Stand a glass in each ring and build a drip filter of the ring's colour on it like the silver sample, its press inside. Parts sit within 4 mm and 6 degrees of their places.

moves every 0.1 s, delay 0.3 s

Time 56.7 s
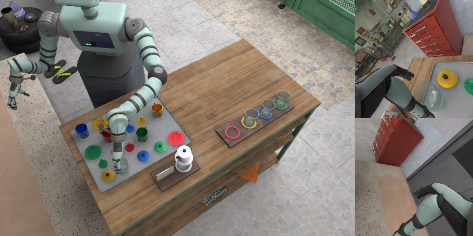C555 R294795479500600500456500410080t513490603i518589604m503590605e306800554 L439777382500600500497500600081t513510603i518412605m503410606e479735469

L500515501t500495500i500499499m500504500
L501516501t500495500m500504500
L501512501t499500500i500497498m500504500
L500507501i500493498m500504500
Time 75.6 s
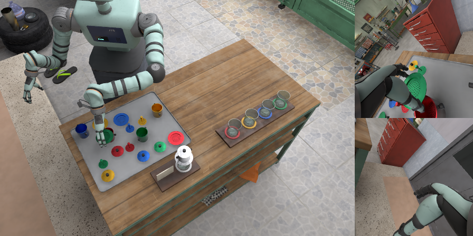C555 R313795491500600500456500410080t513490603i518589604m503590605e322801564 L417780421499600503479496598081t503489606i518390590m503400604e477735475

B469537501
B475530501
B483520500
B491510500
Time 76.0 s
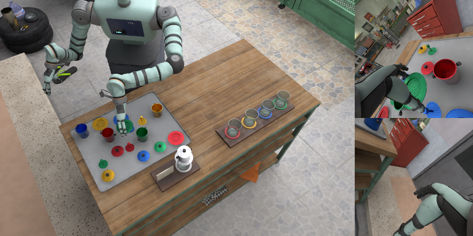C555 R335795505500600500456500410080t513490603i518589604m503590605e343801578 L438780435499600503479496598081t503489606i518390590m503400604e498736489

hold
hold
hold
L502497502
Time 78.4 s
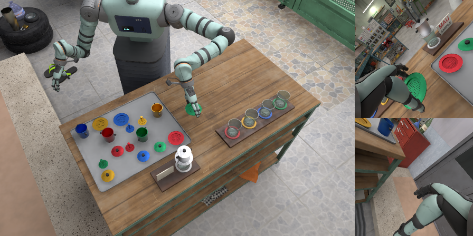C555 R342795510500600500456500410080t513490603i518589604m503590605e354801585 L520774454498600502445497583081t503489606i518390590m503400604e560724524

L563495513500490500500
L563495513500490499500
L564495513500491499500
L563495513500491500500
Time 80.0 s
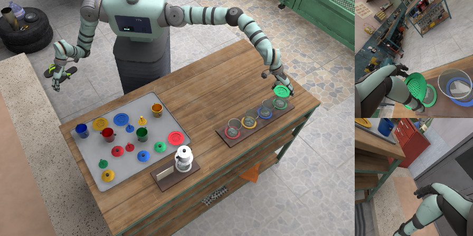C555 R343795510500600500456500410080t513490603i518589604m503590605e354801585 L630769476496600502409495541081t503489606i518390590m503400604e572714549

hold
hold
hold
hold
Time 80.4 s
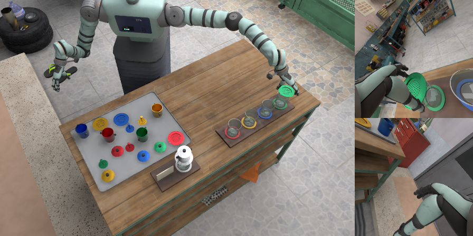C555 R343795510500600500456500410080t513490603i518589604m503590605e354801585 L635771477496600502408496539081t503489606i518390590m503400604e572718546

hold
L497498501
hold
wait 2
L499500501
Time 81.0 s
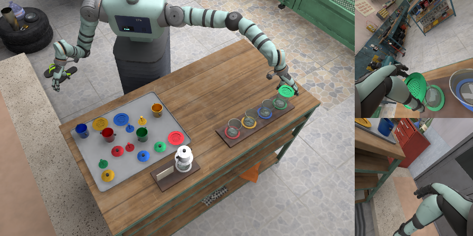C555 R343795510500600500456500410080t513490603i518589604m503590605e354801585 L635771476496600502408496539081t503489606i518390590m503400604e572718546

L499503502
L499507502
L499510502e499502496
L499510502
L499508502
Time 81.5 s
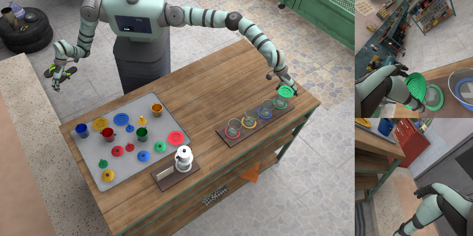C555 R343795510500600500456500410080t513490603i518589604m503590605e354801585 L634772477496600502408496539081t503489606i518390590m503400604e572718546

L499505502
L499501501
L499499501
hold
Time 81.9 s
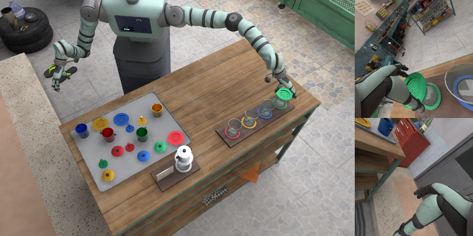C555 R343795510500600500456500410080t513490603i518589604m503590605e354801585 L634777477496600502408496539081t503489606i518390590m503400604e572719545

hold
hold
hold
L500497502
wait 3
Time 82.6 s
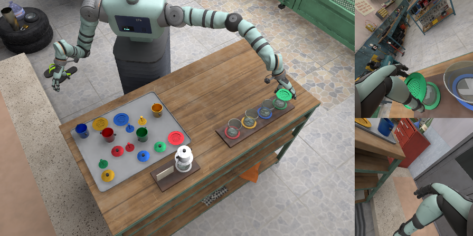C555 R343795510500600500456500410080t513490603i518589604m503590605e354801585 L634778477496600502408496539081t503489606i518390590m503400604e572719545

Lt500497500m500503501
Lt500501500m500500501
Lm500499499
Lt500501500m500499499
L499496501t500502500m500498498
L499493501t500503500m500497498
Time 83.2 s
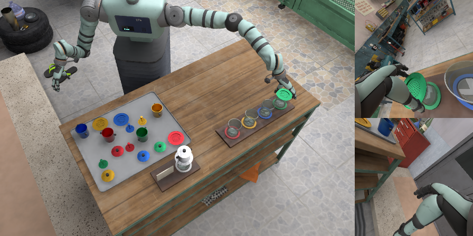C555 R343795510500600500456500410080t513490603i518589604m503590605e354801585 L635778477496600502408496539081t503489606i518390590m503399604e572719545

L499489502t502516496m500493493
L499487502t505528491m501493492
L499489501t505532486m501493490
L499492501t505524487
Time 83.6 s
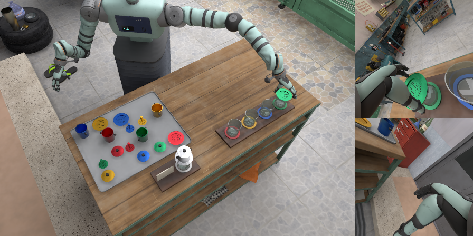C555 R343795510500600500456500410080t513490603i518589604m503590605e354801585 L635777477496600502408496539081t503492606i518390590m503397602e572719545

L499495501t505514490m500498496
Lm500500499
Lt502504497
hold
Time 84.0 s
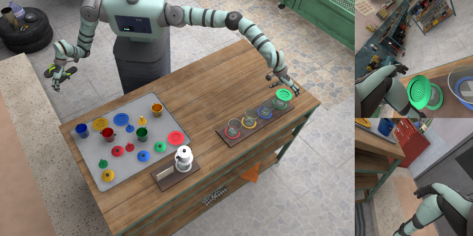C555 R343795510500600500456500410080t513490603i518589604m503590605e354801585 L635773477496600502408496539081t509524595i518390590m504389592e572717546

Lt500498503m500501502
Lt498495505
Lt497492506m500501502
Lt497494504m500501502
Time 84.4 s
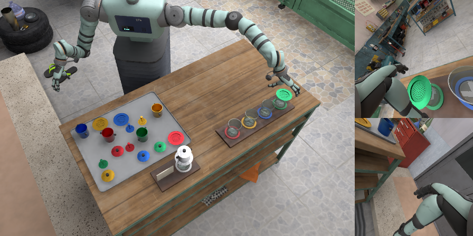C555 R343795510500600500456500410080t513490603i518589604m503590605e354801585 L635773477496600502408496539081t512531589i518390590m504389591e572717546

Lt498491505m500501502
Lt500491505m500501502
Lt501491505m500501502
Lt502491505m500501502
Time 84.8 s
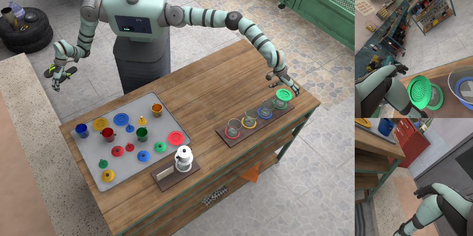C555 R343795510500600500456500410080t513490603i518589604m503590605e354801585 L635773477496600502408496539081t509523596i518390590m504390594e572717546

Lt501491504m500501502
Lt499491504m500501502
Lt497491503m500502502
Lt496492502
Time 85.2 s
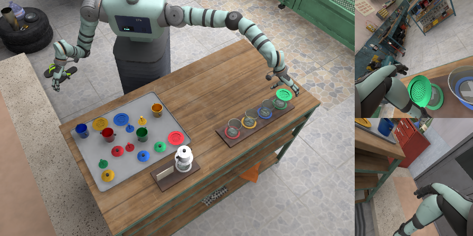C555 R343795510500600500456500410080t513490603i518589604m503590605e354801585 L635773477496600502408496539081t510512602i518390590m504391596e572717546

Lt495492501m500502502
Lt496496500
L497496501t497497500m500502502
L492493501499501499500t499499500
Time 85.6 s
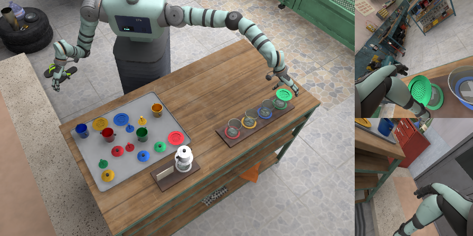C555 R343795510500600500456500410080t513490603i518589604m503590605e354801585 L635773477496600502408496539081t507502605i518390590m504393598e572717546

L478492499499504499500m500502502
L463493498500508500500
L449496497500511501500
L438500495500513501500t500501500m500500501
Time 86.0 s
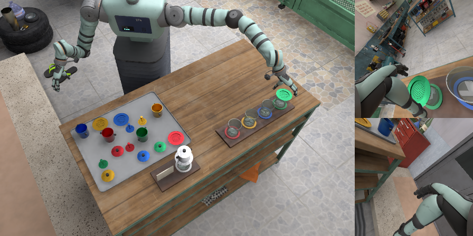C555 R343795510500600500456500410080t513490603i518589604m503590605e354801585 L632772477497600501409497540081t503498605i518390590m504395600e572716547

L434502494500515501500m500499500
L433502494500515501500
L433502495500515501500t500499500m500498500
L433502495500515501500t500499500m500498500
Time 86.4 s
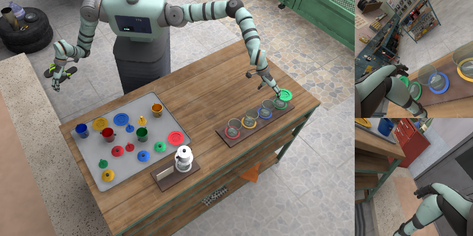C555 R343795510500600500456500410080t513490603i518589604m503590605e354801585 L609772475498600502417498556081t503499605i518390590m504396602e572707556

L433503495500514501500
L433502494501514501500
L433502494501515501500
L433502494500515501500t500501500
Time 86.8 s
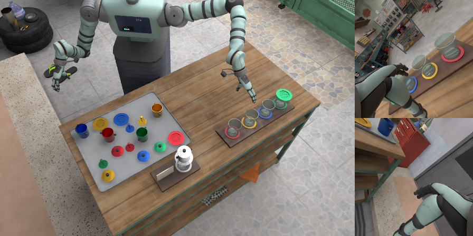C555 R343795510500600500456500410080t513490603i518589604m503590605e354801585 L580773472499600502431498573081t503498605i518390590m504393602e571703559

L433502494500515501500
L433503495500515501500
L434503495500514501500e494521468
L434502495500514501500e490523463
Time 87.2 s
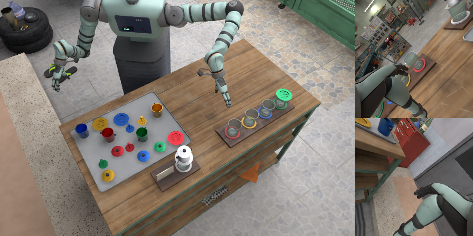C555 R343795510500600500456500410080t513490603i518589604m503590605e354801585 L551775469499600503449497586081t503499605i518390590m504393602e572707554

L434502494500515501500e486525461
L434503495500515501500
L434503495500514500500
L435502495500514500500
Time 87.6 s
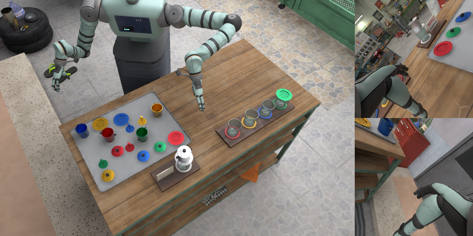C555 R342795510500600500456500410080t513490603i518589604m503590605e354801585 L522777466500600503469497595081t503499605i518390590m504393602e569717540

L435502495500515501500
L435503495499515501500
L435503495499514501500
L435503495500514501500
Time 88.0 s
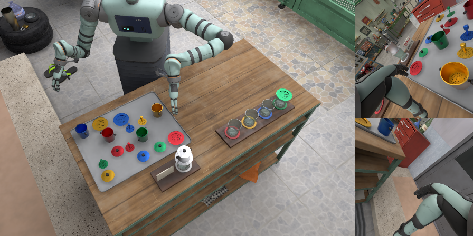C555 R342795510500600500456500410080t513490603i518589604m503590605e354801585 L493779463501600504491496599081t504499605i518390590m504393602e559728522

L435505495500514500500
L435507495499514501500
L437511496499514501500
L441516496499514501500
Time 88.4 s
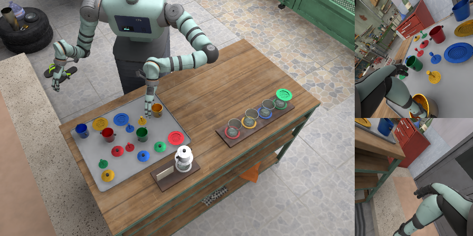C555 R342795510500600500456500410080t513490603i518589604m503590605e354801585 L464781461501600504513496599081t504499605i518390590m504393602e541736507

L451520496499511501500
L463521497499508501500
L479516498499505501500
L492509499
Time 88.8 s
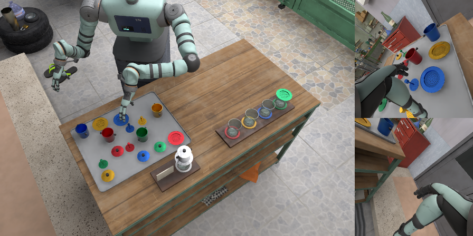C555 R342795510500600500456500410080t513490603i518589604m503590605e354801585 L436787458502600504533496594081t504499605i518390590m504393602e518743498

L499504500500501501500
hold
hold
hold
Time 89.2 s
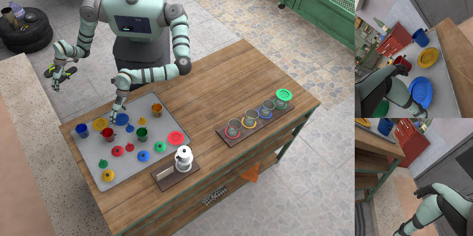C555 R342795510500600500456500410080t513490603i518589604m503590605e354801585 L428794458502600503539496592081t504499605i518390590m504393602e508748498

hold
hold
L502499501
L503499500
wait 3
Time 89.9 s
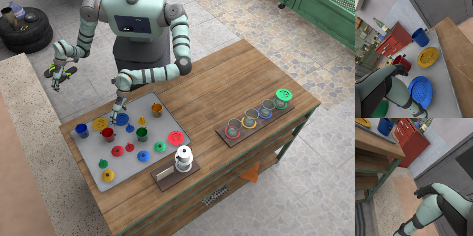C555 R342795510500600500456500410080t513490603i518589604m503590605e354801585 L428794457502600503539496592081t504499605i518390590m504393602e509748498

L500500501
L500503502
L500508502
L499511501
L500509501
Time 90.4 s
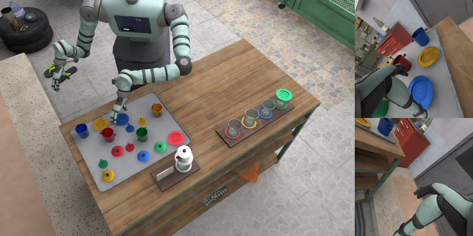C555 R342795510500600500456500410080t513490603i518589604m503590605e354801585 L428794457502600503539496592081t504499605i518390590m504393602e509748498

L501505501
L501502501
Le499498499
hold
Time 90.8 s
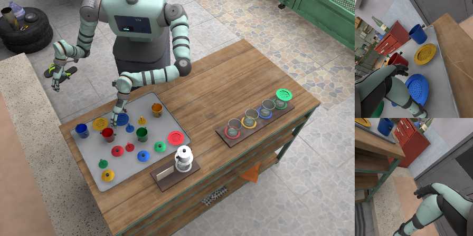C555 R342795510500600500456500410080t513490603i518589604m503590605e354801585 L428799457502600503539496592081t504499605i518390590m504393602e508751499

hold
Lt500501500m500504502
Lm500505502
Lt500494501m500505502
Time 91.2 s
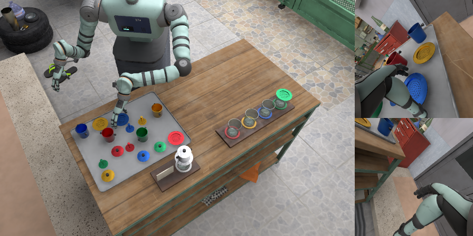C555 R342795510500600500456500410080t513490603i518589604m503590605e354801585 L428800457502600503539496592081t504499605i518390590m504393602e508751499

Lt500490501m500505502
Lt500490501m500505502
Lt501490501m499505502
Lt502491501m499505502
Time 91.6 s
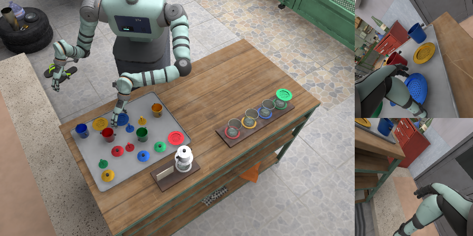C555 R342795510500600500456500410080t513490603i518589604m503590605e354801585 L428800457502600503539496592081t504497606i518390590m504398604e508751499

Lt501490500m499505502
hold
Lm499506502
Lt500493500
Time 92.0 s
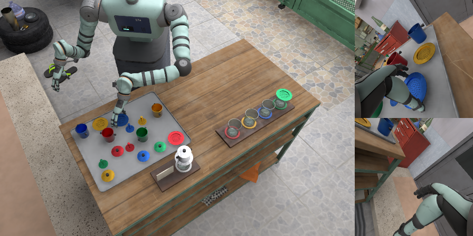C555 R342795510500600500456500410080t513490603i518589604m503590605e354801585 L428800457502600503539497592081t504488607i518390590m503399604e508751499

Lm500507502
hold
L501498501t499493500
L501496501m501506502
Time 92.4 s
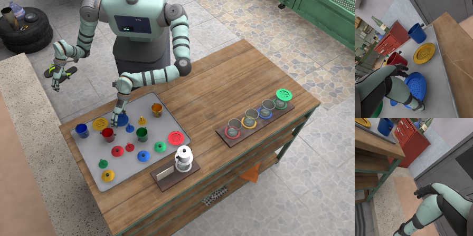C555 R342795510500600500456500410080t513490603i518589604m503590605e354801585 L428799457502600503539496592080t504487606i518390590m502399604e508750499

L501490501
L504484502500499501500
L514476504500497501500
L525471506500494500500
L539470508500491500500
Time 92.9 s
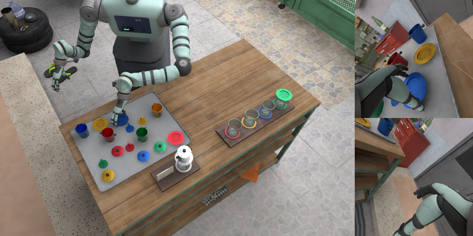C555 R342795510500600500456500410080t513490603i518589604m503590605e354801585 L428798457502600503539496592080t503487606i518390590m503399604e509750498

L551471510500489500500
L559478512500488499500
L562485512501487499500
L564490511501486500500
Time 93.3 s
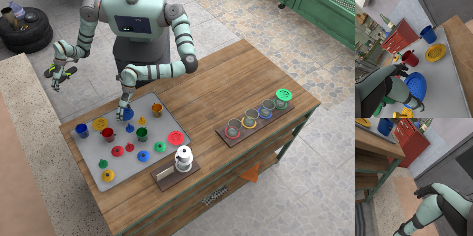C555 R342795510500600500456500410080t513490603i518589604m503590605e354801585 L438787459501600503531497595080t503487606i518390590m503399604e519744499

L565492511501486499500
L565493510501486499500
L565494509501485499500
L565494509501485499500
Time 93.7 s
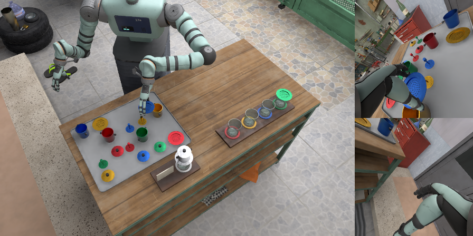C555 R342795510500600500456500410080t513490603i518589604m503590605e354801585 L465780464499600502512498599080t503487606i518390590m503399604e541736507

L565494507501486499500
L565493506501486500500
L565493505500486500500
L565494503500485499500
